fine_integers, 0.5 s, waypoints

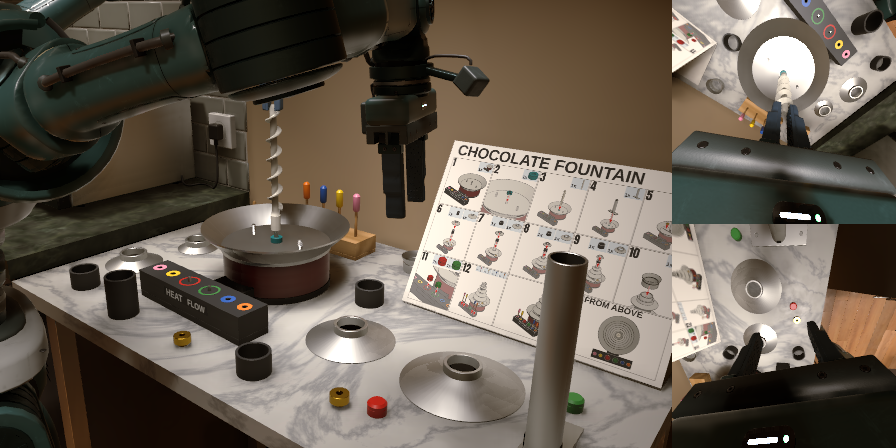R 410 -364 280, 4 -8 -100, -87 -50 1, 63. L 483 62 334, -1 0 -100, -66 75 0, 10. Base. Camera -63 -882 487, 55 77 -32, 81 -58 1
41041,-36430,27965,26717,-15510,1088,6252,48252,6167,33363,10999,-29325,-15,983,0,0,0

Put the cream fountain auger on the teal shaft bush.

41288,-37087,27966,26556,-15651,1276,6252,48260,6159,31999,11002,-29331,-15,0,4,2,0
